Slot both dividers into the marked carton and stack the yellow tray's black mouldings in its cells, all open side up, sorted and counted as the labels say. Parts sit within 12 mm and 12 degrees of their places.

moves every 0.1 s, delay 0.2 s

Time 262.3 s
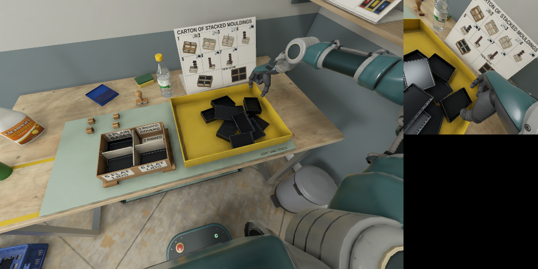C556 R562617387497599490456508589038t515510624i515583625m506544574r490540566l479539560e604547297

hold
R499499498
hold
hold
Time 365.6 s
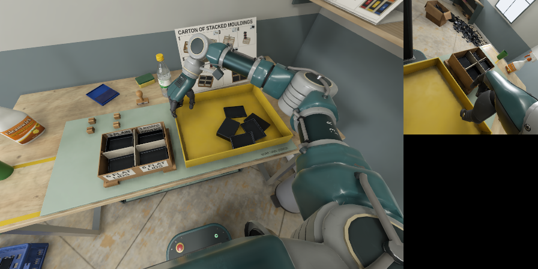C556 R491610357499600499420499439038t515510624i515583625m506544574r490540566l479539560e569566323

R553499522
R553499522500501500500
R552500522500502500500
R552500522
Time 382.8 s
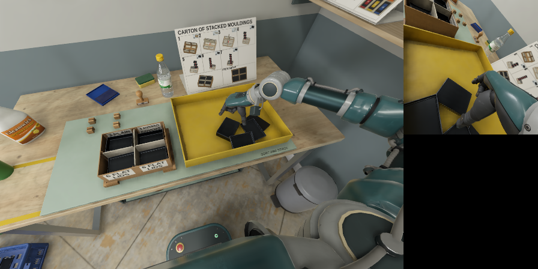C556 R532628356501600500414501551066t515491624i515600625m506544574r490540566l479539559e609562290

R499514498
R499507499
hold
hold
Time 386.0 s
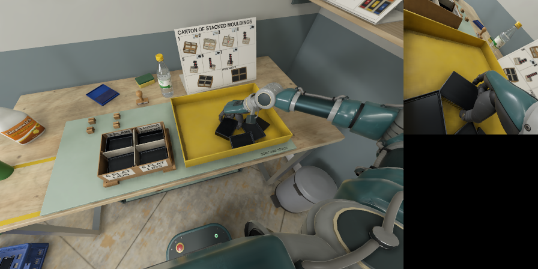C556 R531635359500600500414500551043t516508625i515588626m506545563r490542556l478542551e606565294

R496474504
R496459501501502498500
R490451503501505495500
R474459509503511490500e482487523
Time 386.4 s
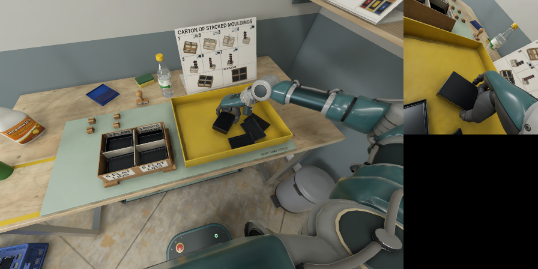C556 R529628363500600500414500551043t516508625i515588626m506545563r490542556l478542551e606563295

R460476514506517484500
R452488517509521481500
R451493518512523481500
R451494518514522482500
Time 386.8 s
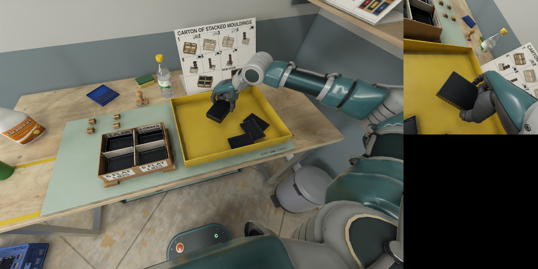C556 R518615367517599504425510565043t516508625i515588626m506545563r490542556l478542551e594560309

R451495517515521482500
R451496516516520482500e418497535
R452498515517520482500e414496527
R455502514517517484500t499513499r500501500
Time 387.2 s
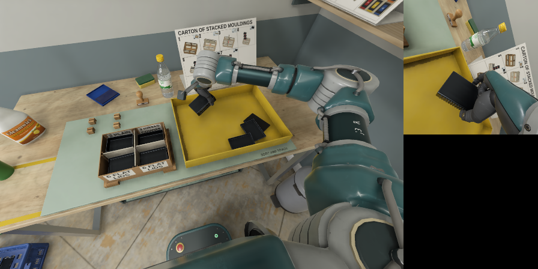C556 R499613376546588512454512588043t516509625i515588626m506545563r490542556l478542551e566560325

R459509511515514486500
R472518505510509491500
R482522500
R486510496
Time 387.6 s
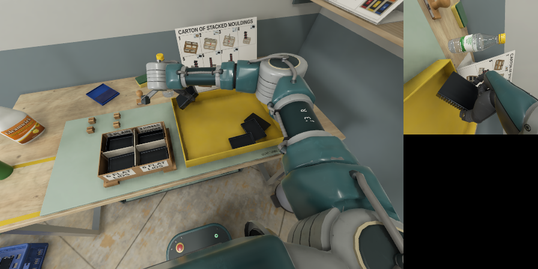C556 R485614382563576516474502596043t515509624i515588626m506545563r490543556l478542551e538561329

R480494493
R474484491
R471484491
R471487491t502512500
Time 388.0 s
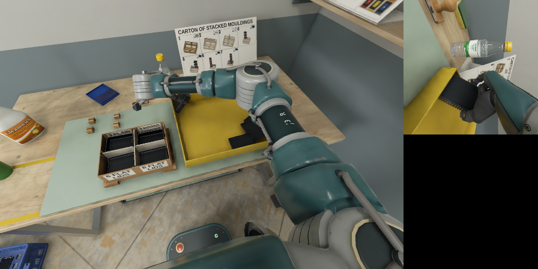C556 R477615380565574517475500597043t514509624i515588626m506545563r490543556l478542551e530562328

R471492491e473496495
R469498490e471498493
R469502490
R469507490
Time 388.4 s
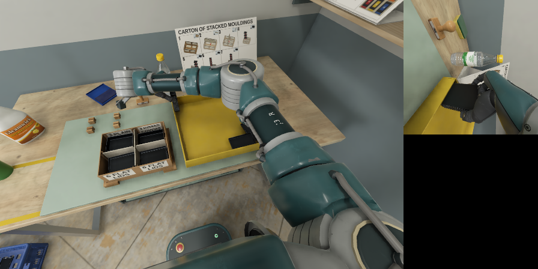C556 R467612377565574517475500597043t515508625i515588626m506545563r490543556l478542551e519561327

R470510491
R469513490e467515486
R470517490e469520483
R476524492500499501500e475519485
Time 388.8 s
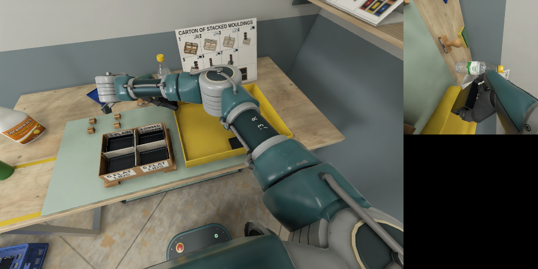C556 R455615374565574516475501597042t515509625i515587626m506545563r490543556l478542551e507565322

R484529495500499504500e483518489
R490528496499500509500
R492523497497500513500
R495520498496500516500
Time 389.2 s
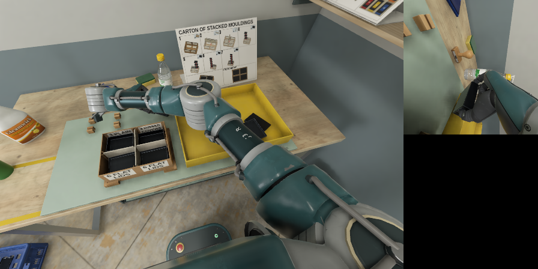C556 R446625372563576516475500597043t516508625i515587626m506545563r490543556l478542551e500572318

R496519498495500519500
R499517498494500524500
R501514499493500526500
R502508500495500518500
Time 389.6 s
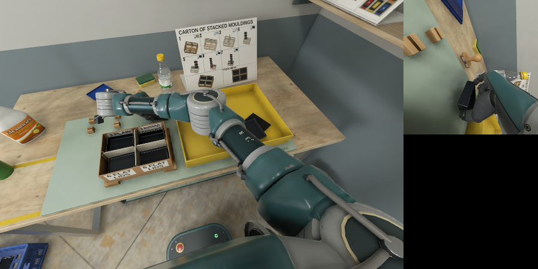C556 R442635371539592510475500597043t515508625i515587626m506545563r490543556l478542551e509577320

hold
hold
R499500498
hold
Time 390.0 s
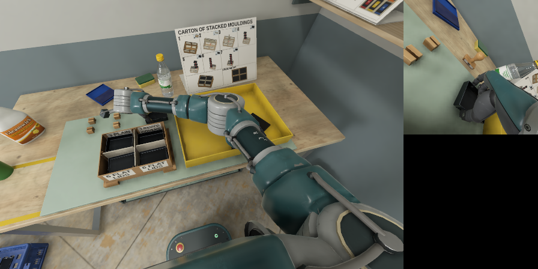C556 R442637371524597506475500597043t515509625i515587626m506545563r490543556l478542551e516581321

Rt500507500i501494500
Rt500499500i500501500
hold
Rt500498500i500501500
Rt500498500i500501500
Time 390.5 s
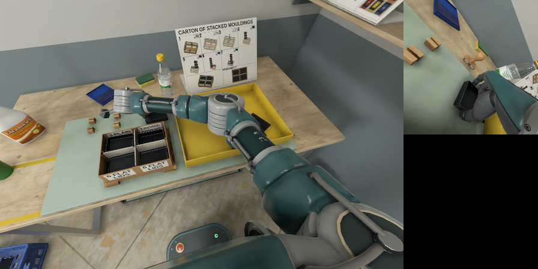C556 R442637371524597506475500597047t515506625i515590626m506545563r490543556l478542551e516581322

Rt500497500i500502500
Rt500493500i500506500m500499504r500498503l500499501
Ri500506500m500498507r500497504l501497503
Ri500503500m500499509r500498506l501498505
Rr500500504l500499503
Rm500501504r500500503l500500502
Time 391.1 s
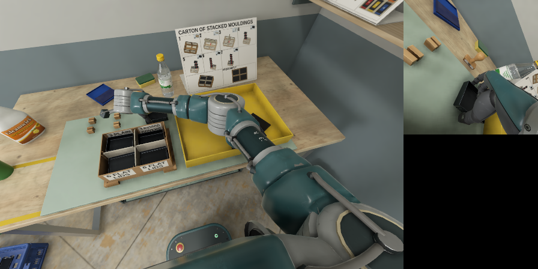C556 R442637371524597506475500597055t515499625i515596626m506543569r490540560l479539554e516581322

Rt500499500m500500502r500500502l500500502
R500495499m500500502r500500502
R500487499r500500502
R500481499r500500502l501500502e501489504
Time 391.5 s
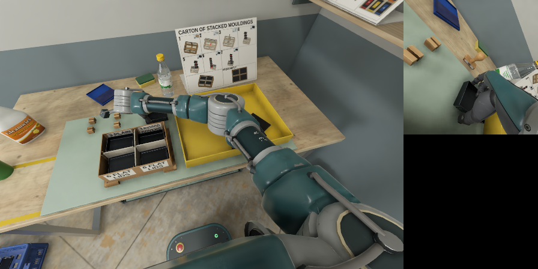C556 R442636371524597506475500597056t515498625i515595626m506543574r490541564l478539557e516580322

R500479499
R500483499r500500501
Rl500500501
R500497499
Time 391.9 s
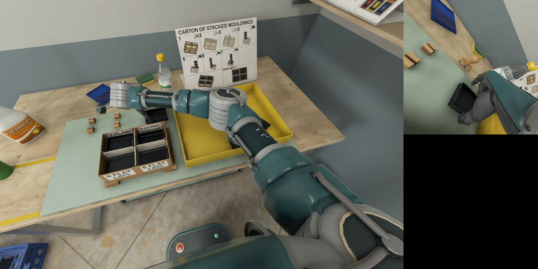C556 R442629371524597506475500597056t515498625i515595626m506543574r490540566l479539559e517576323

hold
hold
R500486499501505502500t500504500i500496500
R501475499502511503500t500509500i500490500
R502476500503521506500t500510500i500490500
